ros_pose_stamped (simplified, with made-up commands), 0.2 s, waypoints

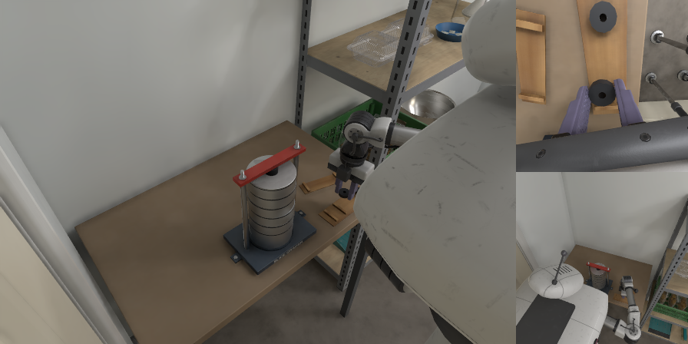R 535 -234 61, 0 1 -100, -98 -18 0, 31. Base. Camera 116 394 809, 58 -44 -68, -62 -79 -2
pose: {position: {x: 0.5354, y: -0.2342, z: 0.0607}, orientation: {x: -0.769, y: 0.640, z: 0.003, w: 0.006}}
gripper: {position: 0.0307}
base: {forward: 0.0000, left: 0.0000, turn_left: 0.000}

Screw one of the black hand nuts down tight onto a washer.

pose: {position: {x: 0.5375, y: -0.2224, z: 0.0987}, orientation: {x: -0.814, y: 0.581, z: 0.004, w: 0.006}}
gripper: {position: 0.0000}
